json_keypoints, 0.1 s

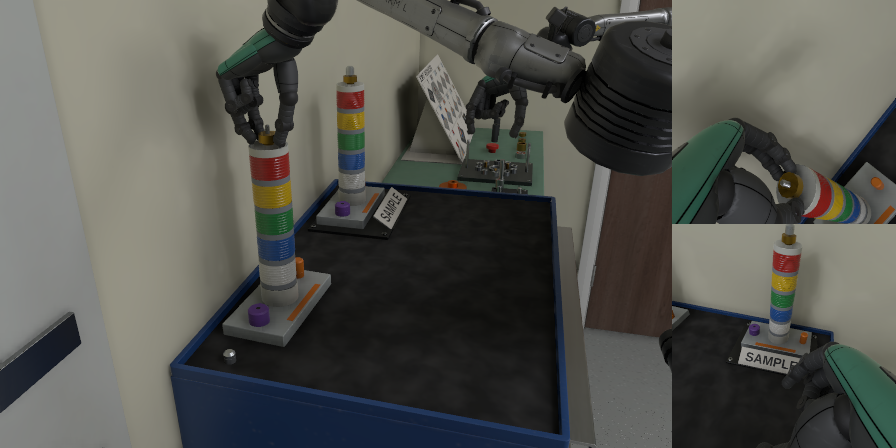R 426 -252 170, 7 49 -87, 99 -14 -1, 39, tips 15 9 125, 15 84 126, 6 44 74, -10 40 66, -21 39 59. L 687 150 259, 0 1 -100, -94 35 0, 24, tips 15 -28 124, 23 -67 126, 6 -68 125, -10 -43 56, -22 -42 51. Base. Camera 399 823 461, 26 -87 -41, -96 -28 -3
{"right": {"points": [417.8, -310.7, 273.9, 396.3, -247.4, 169.9, 455.1, -255.9, 169.6], "thumb": [15.4, 9.4, 124.5], "index": [15.2, 83.8, 125.7], "middle": [6.5, 43.7, 74.4], "ring": [-10.0, 40.1, 65.7], "little": [-21.4, 39.0, 59.2]}, "left": {"points": [686.7, 148.3, 378.8, 666.1, 157.4, 258.9, 707.5, 142.2, 258.7], "thumb": [15.4, -28.3, 124.2], "index": [23.3, -66.8, 125.5], "middle": [6.4, -68.0, 125.1], "ring": [-9.8, -43.2, 55.6], "little": [-21.8, -41.9, 51.2]}, "base": [0.0, 0.0, 0.000]}

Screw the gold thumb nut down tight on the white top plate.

{"right": {"points": [417.6, -311.0, 275.1, 396.3, -247.8, 171.1, 455.1, -256.3, 170.8], "thumb": [15.5, 9.5, 124.5], "index": [15.3, 84.0, 125.7], "middle": [6.5, 43.7, 73.7], "ring": [-10.1, 40.3, 65.7], "little": [-21.1, 39.0, 59.2]}, "left": {"points": [685.6, 146.7, 379.5, 661.7, 147.0, 259.3, 711.1, 148.1, 259.6], "thumb": [15.4, -25.2, 124.2], "index": [23.3, -70.4, 125.6], "middle": [6.4, -68.3, 125.2], "ring": [-9.9, -43.4, 55.3], "little": [-21.3, -41.5, 51.5]}, "base": [-0.1, 0.0, 0.000]}
